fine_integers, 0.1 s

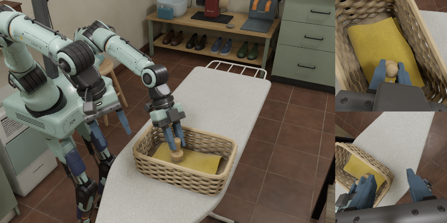R 481 -360 1095, 31 6 -95, -68 -68 -26, 61. L 582 -187 960, 46 -28 -85, -52 -86 0, 23. Camera 900 -891 1632, -36 73 -58, 90 43 -2
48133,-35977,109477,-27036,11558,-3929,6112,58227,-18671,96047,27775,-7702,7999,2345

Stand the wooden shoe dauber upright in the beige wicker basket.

48120,-35976,109474,-27034,11558,-3929,6112,58228,-18672,95847,27776,-7705,7999,3345
